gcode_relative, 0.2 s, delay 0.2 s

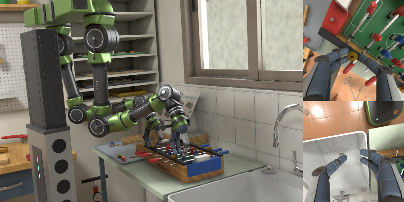R 217 -536 197, 0 0 -100, 24 97 0, 31, tips 0 -24 145, 12 24 146, -12 24 146. L 395 -119 118, -2 4 -100, 34 -94 -4, 23, tips 0 20 145, 12 -20 147, -12 -19 146. Base. Camera -653 -1521 589, 60 79 -13, 79 -61 -7

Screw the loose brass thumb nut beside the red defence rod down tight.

T1 G91 G1 X0.0 Y0.0 Z0.0 A0.0 B0.0 C0.0 S31.5
T2 G91 G1 X-19.2 Y-11.6 Z-0.4 A-1.3 B-0.4 C0.0 S23.3
